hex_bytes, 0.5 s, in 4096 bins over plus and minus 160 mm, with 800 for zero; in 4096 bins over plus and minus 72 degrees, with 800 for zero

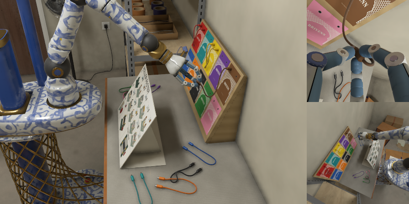R 175 662 1096, 78 58 -23, 7 -44 -89, 9, tips 0 -14 147, 12 4 147, -11 4 147. Base. Camera 963, 0 57 82, 100 1 0

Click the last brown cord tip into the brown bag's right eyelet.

A7C96F7EC6DF821B1DFFF800800800800800800800800800800800800
